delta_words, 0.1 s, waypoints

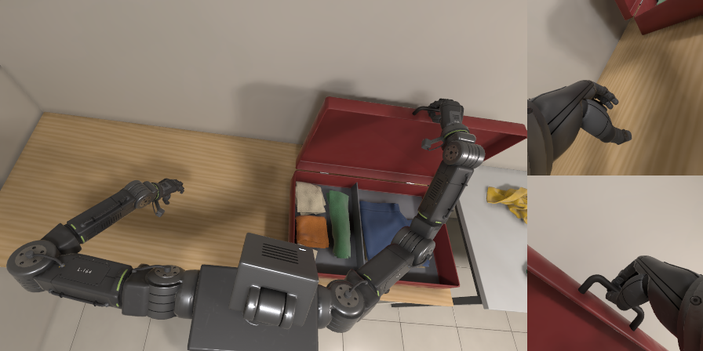R 594 603 567, 6 68 73, 5 -74 68, 0, tips 13 32 103, 16 42 104, 4 40 104, -10 45 101, -23 46 92. L -223 1008 398, 0 100 0, -63 0 -78, 50, tips 12 -8 105, 18 -70 105, 3 -70 105, -11 -71 102, -23 -73 92. Base. Camera 1965, 11 89 45, 99 -12 0

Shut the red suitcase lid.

R right 1 near 45 tipnear 2t503525487i500489495m500497497r500498499l502497499 L right 1 tipaway 0 close 1t500500500i500500500m500500500r500500500l500501500 B500500500
